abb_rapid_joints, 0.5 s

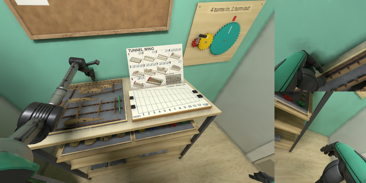R joints 91 113 -131 122 -157 18 -126, 301 -432 711, 0 0 -100, 100 0 0, 96, tips 15 -12 123, 21 106 124, 4 106 125, -13 107 122, -28 104 102. L joints 61 40 -12 55 25 -66 16, 676 542 912, 9 4 -99, -87 -48 -10, 4, tips 15 -33 124, 16 -60 125, 6 -44 74, -10 -40 66, -21 -39 60. Torso joints 220. Base. Head 15 30. Camera 155 24 1281, 74 23 -63, 26 -96 -4
T_ROB_R: MoveAbsJ [91.2,112.7,-130.5,122.4,-157.5,17.9,-126.3], vmax, fine, tool0;
T_ROB_R: g_MoveTo 96.0;
T_ROB_R: Set_thumb [15.0,-12.1,123.0];
T_ROB_R: Set_index [21.1,105.7,124.2];
T_ROB_R: Set_middle [4.0,106.3,125.3];
T_ROB_R: Set_ring [-12.5,106.7,121.6];
T_ROB_R: Set_little [-28.1,104.4,102.2];
T_ROB_L: MoveAbsJ [61.4,39.7,-12.3,54.9,24.6,-66.0,15.8], vmax, fine, tool0;
T_ROB_L: g_MoveTo 3.6;
T_ROB_L: Set_thumb [14.8,-33.1,124.3];
T_ROB_L: Set_index [15.6,-59.8,125.2];
T_ROB_L: Set_middle [6.1,-43.6,74.2];
T_ROB_L: Set_ring [-9.9,-40.0,66.2];
T_ROB_L: Set_little [-21.3,-39.4,59.6];
Set_torso [220.0];
Set_base [0.0,0.0,0.0];
Set_head [15.5,30.4];

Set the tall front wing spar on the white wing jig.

T_ROB_R: Set_thumb [14.9,-12.0,123.1];
T_ROB_R: Set_index [21.1,105.6,124.3];
T_ROB_R: Set_ring [-12.6,106.7,121.6];
T_ROB_L: MoveAbsJ [58.1,39.7,-11.8,54.2,24.6,-62.3,15.9], vmax, fine, tool0;
T_ROB_L: g_MoveTo 4.2;
T_ROB_L: Set_thumb [14.7,-32.9,124.3];
T_ROB_L: Set_index [14.9,-60.6,125.7];
T_ROB_L: Set_middle [6.0,-43.5,74.2];
T_ROB_L: Set_little [-21.1,-39.4,59.7];
